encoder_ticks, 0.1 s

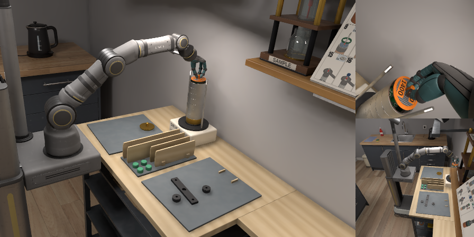R joints 10 41 16 46 -14 49 4, 695 -7 1166, 15 -1 -99, 99 -1 15, 4, tips 13 30 104, 20 45 105, 5 47 105. Torso joints 580. Base. Camera -255 -1155 1663, 54 72 -44, 82 -56 8
2158,2510,2235,2572,1891,2601,2092,4,13,30,104,20,45,105,5,47,105,580,0,0,2048

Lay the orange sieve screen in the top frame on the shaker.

2159,2509,2235,2578,1892,2593,2092,0,14,37,102,19,41,104,5,44,103,580,0,0,2048
